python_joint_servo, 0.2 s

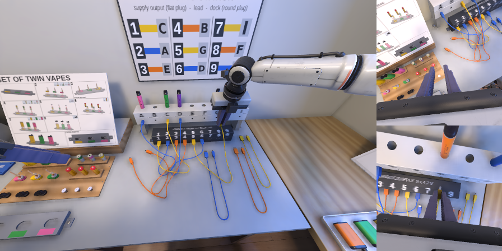R joints 107 34 -110 89 93 -71 53, 575 -179 124, 25 0 -97, 1 -100 0, 11. L joints 108 97 -83 138 -83 82 -158, 363 328 215, 44 -17 -88, -35 -94 1, 26. Torso joints 324. Base. Head -4 42. Camera 153 -5 499, 74 -5 -67, -6 -100 0
right.servo_j([1.870, 0.589, -1.926, 1.545, 1.620, -1.240, 0.932])
right.gripper.move(0.011)
left.servo_j([1.884, 1.697, -1.447, 2.406, -1.444, 1.436, -2.755])
left.gripper.move(0.026)
torso.move(0.324)
base.move(0.000, 0.000, 0.000)
head.move(-0.062, 0.739)

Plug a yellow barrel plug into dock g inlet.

right.servo_j([1.844, 0.545, -1.919, 1.457, 1.620, -1.232, 0.901])
right.gripper.move(0.000)
left.servo_j([1.884, 1.697, -1.447, 2.406, -1.444, 1.435, -2.756])
